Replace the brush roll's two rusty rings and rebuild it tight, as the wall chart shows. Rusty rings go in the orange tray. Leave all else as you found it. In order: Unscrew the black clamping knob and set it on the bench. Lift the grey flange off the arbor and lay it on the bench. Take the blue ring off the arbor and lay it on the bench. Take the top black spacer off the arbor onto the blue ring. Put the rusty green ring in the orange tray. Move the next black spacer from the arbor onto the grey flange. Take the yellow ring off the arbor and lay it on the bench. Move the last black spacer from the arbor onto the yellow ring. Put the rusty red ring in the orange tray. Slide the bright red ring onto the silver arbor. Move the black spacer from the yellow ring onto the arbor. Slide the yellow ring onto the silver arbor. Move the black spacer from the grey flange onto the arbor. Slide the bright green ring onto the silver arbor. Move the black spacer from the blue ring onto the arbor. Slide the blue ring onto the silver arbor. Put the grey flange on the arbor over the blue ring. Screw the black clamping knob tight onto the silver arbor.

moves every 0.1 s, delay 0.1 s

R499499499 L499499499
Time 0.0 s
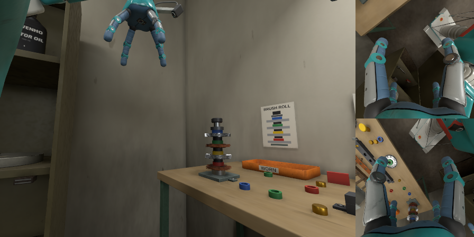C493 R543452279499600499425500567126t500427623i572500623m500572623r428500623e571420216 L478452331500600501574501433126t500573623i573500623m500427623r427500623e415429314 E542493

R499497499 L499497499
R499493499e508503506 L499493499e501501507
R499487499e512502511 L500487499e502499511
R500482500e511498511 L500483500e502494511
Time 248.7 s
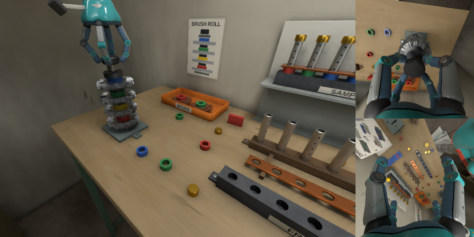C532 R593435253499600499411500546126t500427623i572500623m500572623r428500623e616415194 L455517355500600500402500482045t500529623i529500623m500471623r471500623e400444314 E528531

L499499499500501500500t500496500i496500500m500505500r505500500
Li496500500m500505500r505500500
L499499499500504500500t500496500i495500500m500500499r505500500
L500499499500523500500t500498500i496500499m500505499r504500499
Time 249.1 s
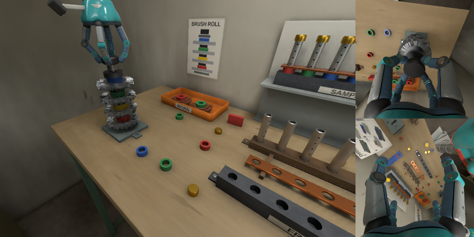C532 R593435253499600499411500546126t500427623i572500623m500572623r428500623e616415194 L455517355500600500401500483038t500526623i526500623m500474624r475500624e399444314 E528531

L500499499500544499500t500492497i487500495m500515494r514500494
L500499500500554499500t500486494i479500490m500524490r523500489e500501500
L499499499501556499500t500484492i476500488m500525487r525500487
L500498499501556499500t500485493m500525488
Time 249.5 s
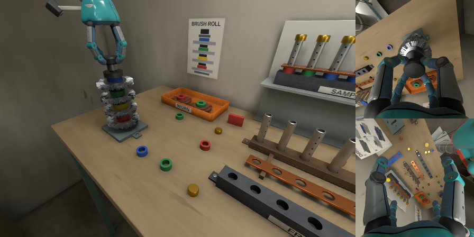C532 R593435253499600499411500546126t500427623i572500623m500572623r428500623e616414194 L455517355500600500411500545035t500524622i525500623m500475623r476500623e399444314 E528531

L499498499500556499500
L499498499500556499500
L499498499501556499500e500502501
L499498499501556499500
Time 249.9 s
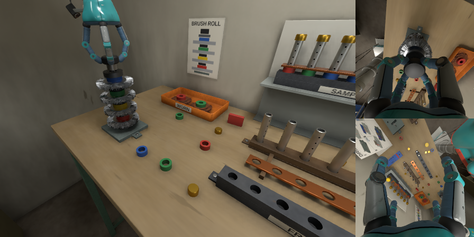C532 R593435253499600499411500546126t500427623i572500623m500572623r428500623e616414194 L455517355500600499472500596035t500524622i524500622m500475623r476500623e399446314 E528531

L499498499501556499500
L499498499500556499500
L499498499500556499500e500500500
L499498499501556499500
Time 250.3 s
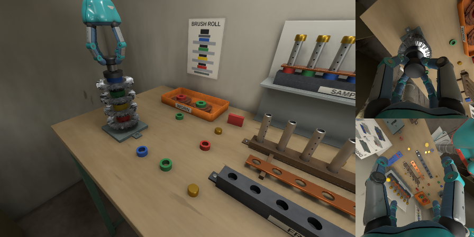C532 R593435253499600499411500546126t500427623i572500623m500572623r428500623e616414194 L455517355500600500551501586035t500524622i524500622m500475623r476500623e398447314 E528531

L499498499501556499500
L499498499500556499500
L499498499500556499500
L499498499500556499500e500500500
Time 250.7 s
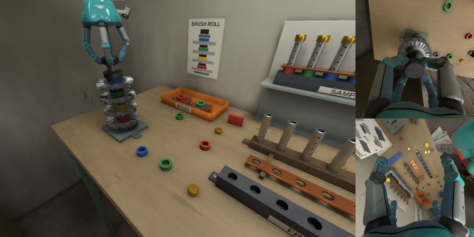C532 R593435253499600499411500546126t500427623i572500623m500572623r428500623e616415194 L455517355499600500598501521035t500524622i524500622m500476623r476500623e398448314 E528531

L499498499500555499500
L499498499500556499500
L499498500500556498500
L499498500500556498500
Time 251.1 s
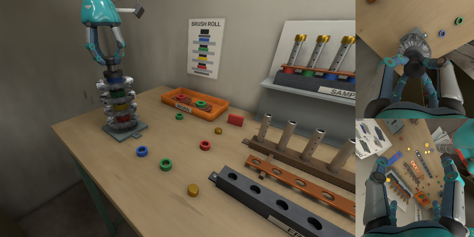C532 R593435253499600499411500546126t500427623i572500623m500572623r428500623e616415194 L455517355500600500582501442035t500524622i524500622m500476623r476500623e398449314 E528531

L499498500500556499500e500500500
L499498500501556499500
L499498500500556499500
L499498500500556499500
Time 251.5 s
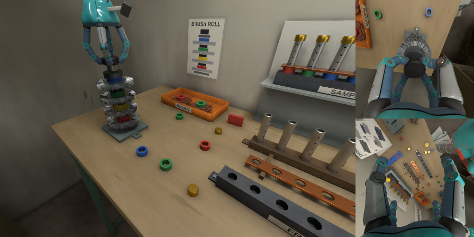C532 R593435253499600499411500546126t500427623i572500623m500572623r428500623e616415194 L455517355500600500514500401035t500524622i524500622m500476623r476500623e397450314 E528531

L500498500500554499500
L500498499500547499500e500500500
L500498499500536499500
L500498499500521500500
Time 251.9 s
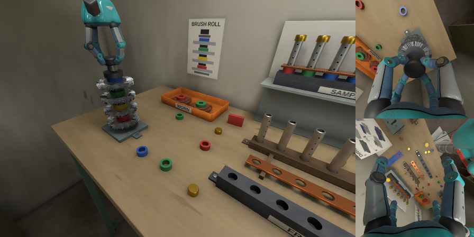C532 R593435253499600499411500546126t500427623i572500623m500572623r428500623e616415194 L455517355500600500444500417035t500524622i524500622m500476623r476500623e397451314 E528531

L500498499500508500500
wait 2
Lt500492497i488500496m500513496r513500495
Lt500501500i499500500m500501500r501500500
L500498499500499500500t500502500i501500500m500499500r499500500
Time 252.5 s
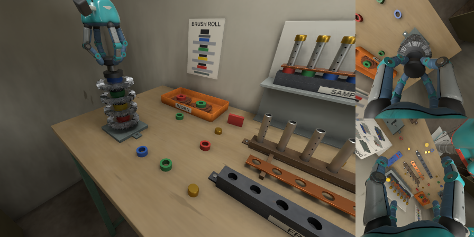C532 R593435253499600499411500546126t500427623i572500623m500572623r428500623e616415194 L455517355500600500434500425036t500524623i525500623m500475623r476500623e397451314 E528531

L500499499500495500500t500502500i502500500m500498500r498500500
L500499499500475500500t500503500i503500500m500497500r497500500
L499499499499453501500t500506500i506500500m500494500r494500500
L499499500499442501500t500506500r493500500
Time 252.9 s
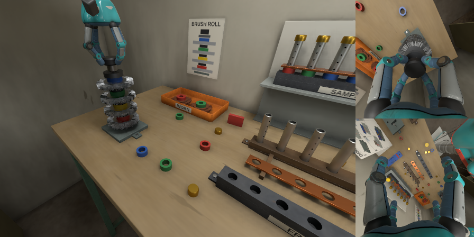C532 R593435253499600499411500546126t500427623i572500623m500572623r428500623e616415194 L455517355500600500455500411042t500528623i527500623m500472623r472500623e397451314 E528531

L500499500500440501500t500504500r495500500e502496500
L500499499500440501500r498500500
L500498499500440501500i501500500
L499498499499440501500
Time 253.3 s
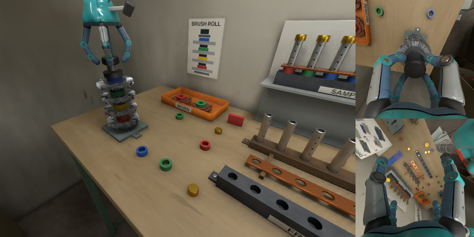C532 R593435253499600499411500546126t500427623i572500623m500572623r428500623e616415194 L455517355500600500541500409051t500533623i532500623m500468623r467500623e397450314 E528531

L499499499500440501500e501494499
L499499499500439501500
L500498499500439501500
L500498500500440501500
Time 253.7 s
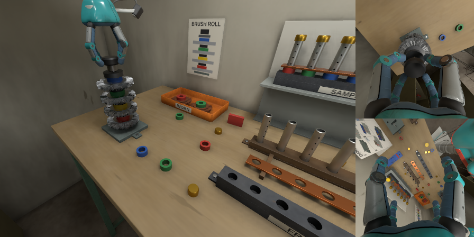C532 R593435253499600499411500546126t500427623i572500623m500572623r428500623e616414194 L455517355500600500597500474052t500533623i532500623m500468623r467500623e398448314 E528531

L500499500500440501500
L499499499500440501500
L499499499500440500500e502496500
L500498499500439500500
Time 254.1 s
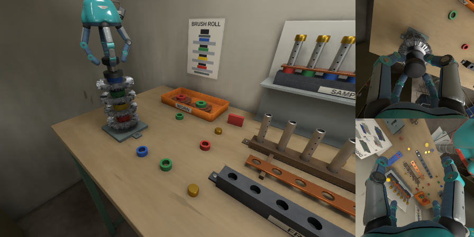C532 R593435253499600499411500546126t500427623i572500623m500572623r428500623e616415194 L455517355499600500581500558052t500533623i532500623m500468623r467500623e398448314 E528531

L500498499499439501500
L499499499499439501500
L499499500500440501500
L500499500500440501500e501495499
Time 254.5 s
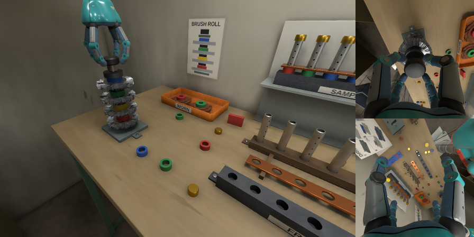C532 R593435253499600499411500546126t500427623i572500623m500572623r428500623e616415194 L455517355500600500505500600052t500533623i532500623m500468623r467500623e398447314 E528531

L500498499500440501500
L500498499499440501500
L499499499499440501500
L499499500500439501500
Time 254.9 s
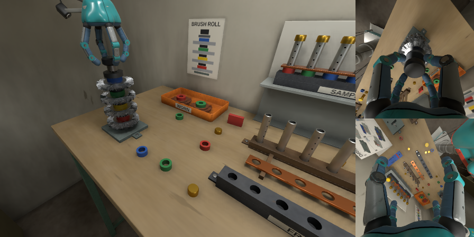C532 R593435253499600499411500546126t500427623i572500623m500572623r428500623e616415194 L455517355500600500426500567052t500533623i532500623m500468623r467500623e399445314 E528531

L500498499500441501500e502495499
L500498499500450501500
L500498499500461500500
L499499500500477500500
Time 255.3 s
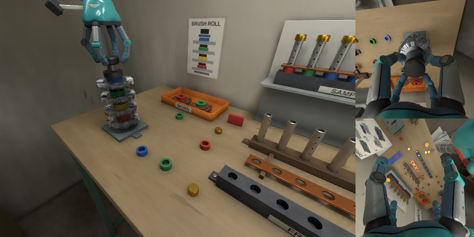C532 R593435253499600499411500546126t500427623i572500623m500572623r428500623e616414194 L455517355500600500400500495052t500533623i532500623m500468623r467500623e400443314 E528531

hold
L500499499
hold
hold
